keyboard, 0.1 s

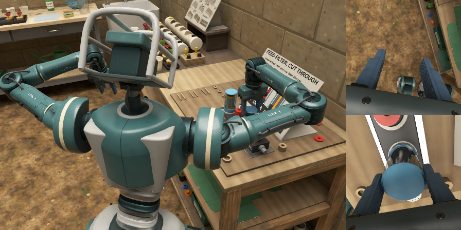R 302 676 1026, 1 100 0, 96 -1 30, 56. L -309 599 1112, 7 94 33, 98 0 -21, 51. Base. Camera 834, -2 55 83, 100 4 0

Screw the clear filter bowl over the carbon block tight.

R> e13 x7
